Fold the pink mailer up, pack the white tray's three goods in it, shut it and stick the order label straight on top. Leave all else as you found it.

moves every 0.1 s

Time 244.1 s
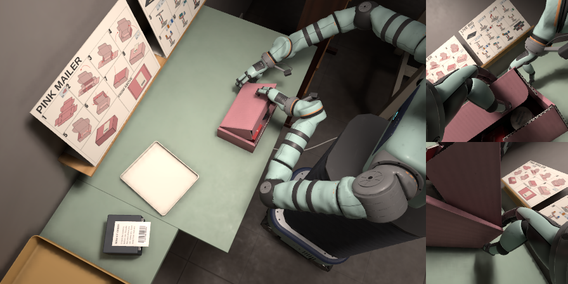C567 R537780432465592482418461459045t512511604i518569605m504568605e633713456 L553762407471587540578546458044t514490604i518434605m503432605e550745313

hold
Lt499496500i500503500
R500499500 Lt499497500i500502500m500502500
Lt499498500i500501500
Lt499498500m500501500
R501499499 Lt499499500
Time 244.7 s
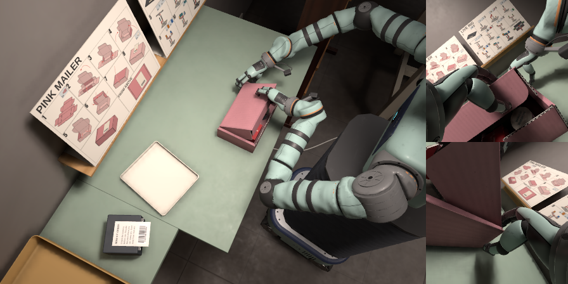C567 R537781432465592482418461459045t512511604i518569605m504568605e633713456 L553762407470587540578546458045t513490605i518433605m504432605e550745313

Li500501500
hold
Lt499499500
L502502499501500503500
L506506497505499509500
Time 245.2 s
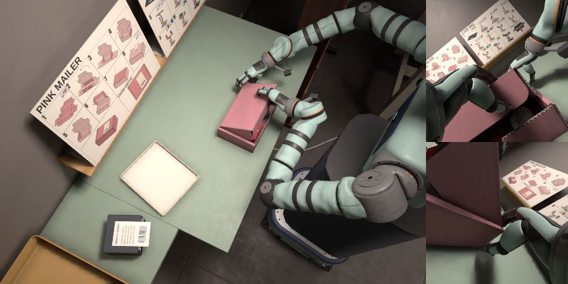C567 R537781432465592482418461459045t512511604i518569605m504568605e633713456 L553762407467585541577549459046t513491605i518433605m504432605e550745313

L508508496507499512500t499498500e504504499
L507509497505499509500t500496500
L505508497503500506500
L504508498502500504500
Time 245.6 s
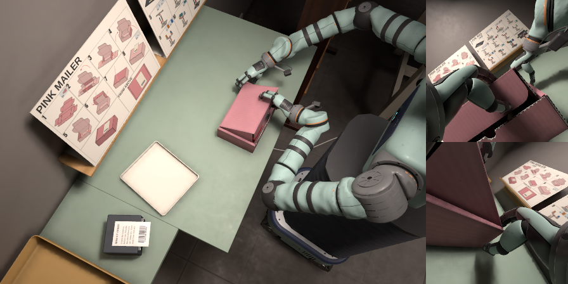C567 R537781432465592482418461459045t512511604i518569605m504568605e633713456 L555766406456577546570562463046t513490605i518432605m504431605e552747312

L504507498500500500500i499503500m500503500
L504505498496500493500
L504504498493500487500t500496500
L503504498492500484500t500495500i500504500e501500501
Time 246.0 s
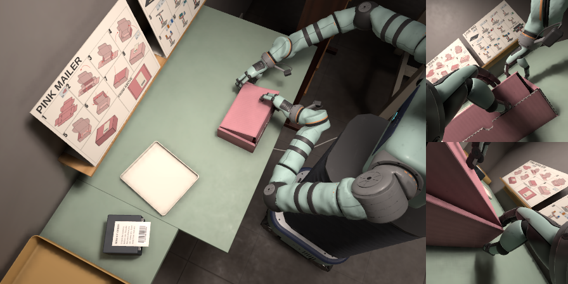C567 R537781432465592482418461459045t512511604i518569605m504568605e633713456 L557769405467585541577550459045t513489605i517433606m503430606e554749312

L503505498492500484500t500497500i500502500m500503500e500500502
L504505497492500484500t500502500i500499500m500501500e502501502
L504505497492500484500t500503500m500501500e503502502
L504505498493500486500t500503500i500497500m500501500e503501503
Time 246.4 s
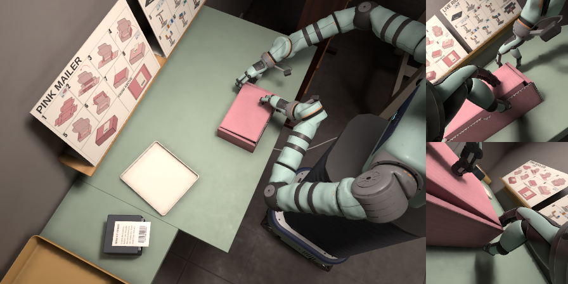C567 R537781432465592482418461459045t512511604i518569605m504568605e633713456 L559772404488595530586525455046t513489605i517434606m504428606e554749312

L503505498494500489500t500503500i500497500m500500499
L502503498495500491500t500504500i500496500m500499500
L500502499497500494500m500499500
L500502499
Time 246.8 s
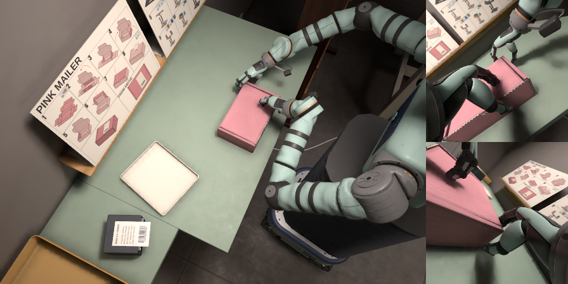C567 R537781432465592482418461459045t512511604i518569605m504568605e633713456 L560773403499597524588512454052t513493605i517430606m504427605e555750313

L500501499i500499500
hold
hold
R495494505 L500498500m499500501
R492487510 L499492500500500500500t500499500m499503500
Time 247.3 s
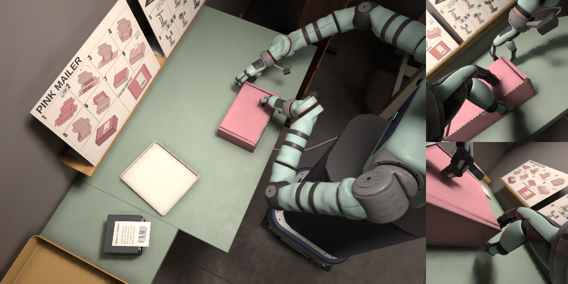C567 R536779434465592482418461459045t512511604i518569605m504568605e632712456 L560773403499597524588512454053t513493605i517429606m503427606e555750313

R500473512 L495479502501500502500t500496500i500502500m500501500
R511462513i500499500m500499500 L493468502503500505500t500490499i500506499m500503499e494493507
R521463512501502499500 L492468494502498507500t500499500i500501500m500502500e494494503
R527470511501505498500t500502500i500497500m500498500 L488474483501496508500t500497500i500502500m500504500
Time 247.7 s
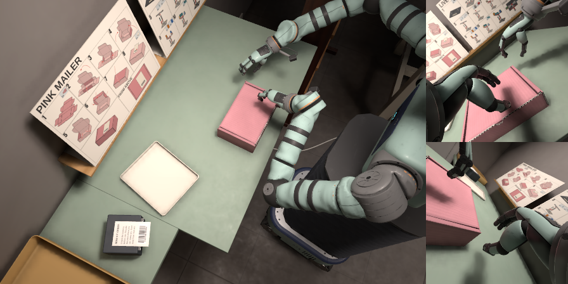C567 R541765440465592484416462461045t512511604i518568605m504568605e637700462 L556761402491596526587520456045t513488604i517432605m503430605e554748315

R535480508500509497500t501505500i500497500 L480484471501495509500t500504500i500498500m500501500
R541489505500512495500t500502500m500498500 L472494461501494509500t500502500m500501500e487496464
R543492503500513495500t500504500i500497500 L469499457500494509500e484491457
R543493504500513495500t501512498i500492499m500495499 L469500456500495509500t500499500i500501500m500501500e486489455
